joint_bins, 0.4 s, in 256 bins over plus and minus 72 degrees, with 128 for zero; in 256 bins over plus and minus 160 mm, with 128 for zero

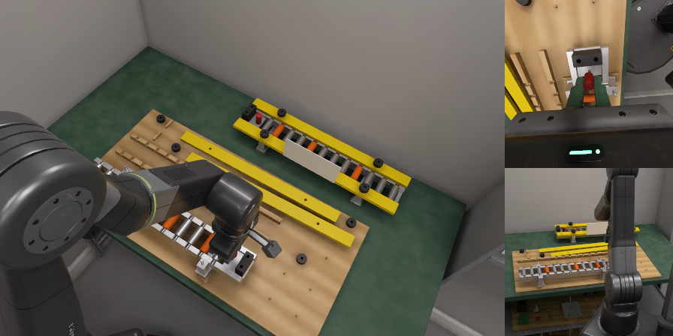R joints 52 30 104 0 46 -93, 253 -353 112, 0 0 -100, -66 75 0, 15. Torso joints 445. Base. Camera -32 -258 905, 51 -21 -84, -28 -96 6

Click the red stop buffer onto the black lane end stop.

128 130 129 128 126 127 0 128 128 128 128
